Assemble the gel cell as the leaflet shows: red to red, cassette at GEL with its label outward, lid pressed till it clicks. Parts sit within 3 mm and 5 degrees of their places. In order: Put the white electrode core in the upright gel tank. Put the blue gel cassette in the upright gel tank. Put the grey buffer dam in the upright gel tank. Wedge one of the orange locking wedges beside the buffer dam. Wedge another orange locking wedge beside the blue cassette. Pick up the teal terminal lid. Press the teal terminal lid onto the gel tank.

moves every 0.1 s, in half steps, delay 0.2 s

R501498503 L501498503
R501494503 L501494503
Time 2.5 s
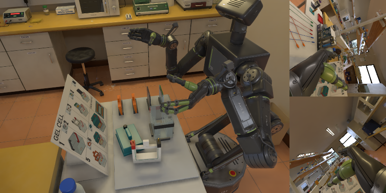C539 R494600497454485413422460548096t515488623i521606624m504606625r487607622l472604602e546690551 L517602390403483516521467592096t515512623i521394624m504394625r487393622l472396602e599658365

R501484503e500486500 L501482503e500486500
R501470503e504472500 L501468503e503470499
R503458503e502460501 L503456503e503458499
R503450503e492452499 L503448503e494454499
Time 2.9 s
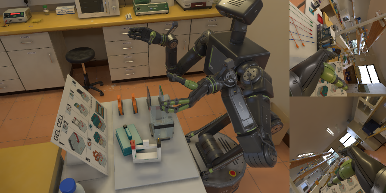C539 R494596497454485413422460548096t515488623i521606624m504606625r487607622l472604602e546686551 L517599390403483516521467592096t515512623i521394624m504394625r487393622l472396602e599654365

R501448503e490452498 L501448503e494454499
R501452503e495456498 L501452503e496456500
R502456501e498458499 L501456503e500460500
R504458502e502460501 L501458503e502460501
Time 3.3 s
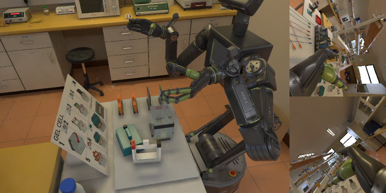C539 R494586497454485413422460548096t515488623i521606624m504606625r487607622l472604602e544676550 L517588390403483516521467592096t515512623i521394624m504394625r487393622l472396602e598644365

R503460503e504462500 L503460503e504462500
R503460503e504462500 L503458503e502460501
R503456503e500458500 L504454502e500458500
R503456503e500458500 L504454502e500458500
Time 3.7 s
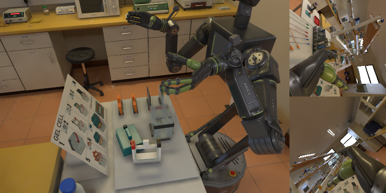C539 R494577497454485413422460548096t515488623i521606624m504606625r487607622l472604602e544667550 L517579390403483516521467592096t515512623i521394624m504394625r487393622l472396602e598635365

R503460503e504462502 L503458503e502460501
R503468503e512466503 L503466503e508466501
R501480503e512478503 L501480503e511478500
hold
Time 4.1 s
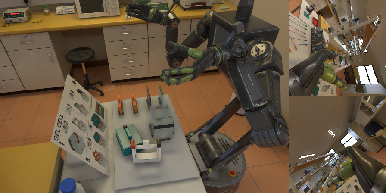C539 R494568497454485413422460548096t515488623i521606624m504606625r487607622l472604602e545659551 L517571390403483516521467592096t515512623i521394624m504394625r487393622l472396602e599627365

hold
L503496503
hold
hold
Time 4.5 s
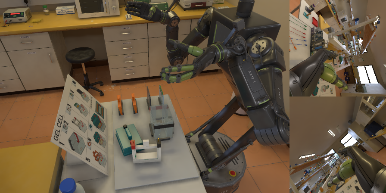C539 R494568497454485413422460548096t515488623i521606624m504606625r487607622l472604602e546658551 L517570390403483516521467592096t515512623i521394624m504394625r487393622l472396602e600626365

B500502500
B500507500
B500515500
R504496495 B499525500
B499533499
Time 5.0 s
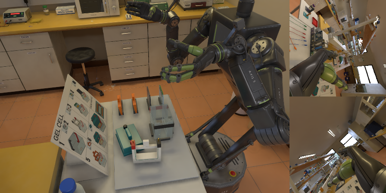C539 R494568497454485413422460548096t515488623i521606624m504606625r487607622l472604602e547658548 L517570389403483516521468592096t515512623i521394624m504394625r487393622l472396602e600626362

B499540499
B499546500
B499552500
B499556499
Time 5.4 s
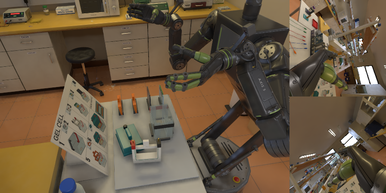C539 R498567481454485413422460548096t515488623i521606624m504606625r487607622l472604602e550658531 L521570373403483516521467592096t515512623i521394624m504394625r487393622l472396602e604626346

B499558499
B499560499
B498560499
B498559499
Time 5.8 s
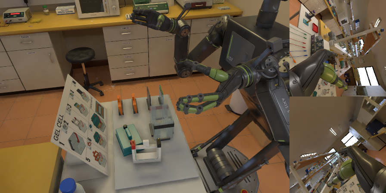C539 R503567457453485413422460548096t515488623i521606624m504606625r487607622l472604602e556658507 L526570349403483517522467592096t515512623i521394624m504394625r487393622l472396602e609626321

B499556500
B499552500
B499548499
B499543499
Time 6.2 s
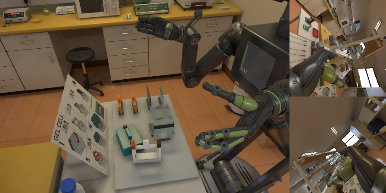C539 R509567432453485413422460548096t515488623i521606624m504606625r487607622l472604602e562658483 L532570324403483517522467592096t515512623i521394624m504394625r487393622l472396602e614626297

B499535500
B499527500
B500519500
B500511500
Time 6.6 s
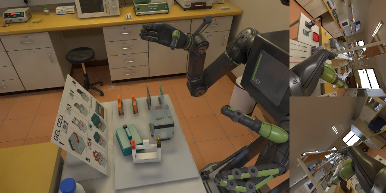C539 R513567415453485413422460549096t515488623i521606624m504606625r487607622l472604602e566658468 L536570307403483517522467592096t515512623i521394624m504394625r487393622l472396602e617626282

hold
hold
hold
hold
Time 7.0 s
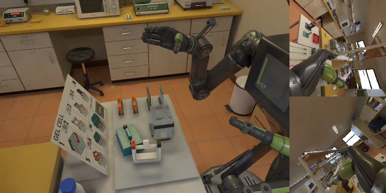C539 R514568411453485413422460549096t515488623i521606624m504606625r487607622l472604602e566658465 L536570304403483517522467592096t515512623i521394624m504394625r487393622l472396602e618626279

hold
hold
hold
hold
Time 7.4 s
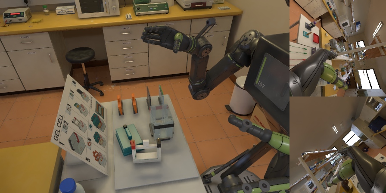C539 R514567412453485413422460549096t515488623i521606624m504606625r487607622l472604602e566658465 L536570304403483517522467592096t515512623i521394624m504394625r487393622l472396602e618626279

hold
E493501
E472503
E440506
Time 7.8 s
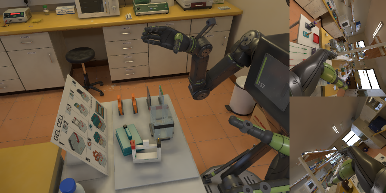C539 R514567412453485413422460549096t515488623i521606624m504606625r487607622l472604602e566658465 L536570304403483517522467592096t515512623i521394624m504394625r487393622l472396602e618626279

E407509
E385511
E379511
E391510
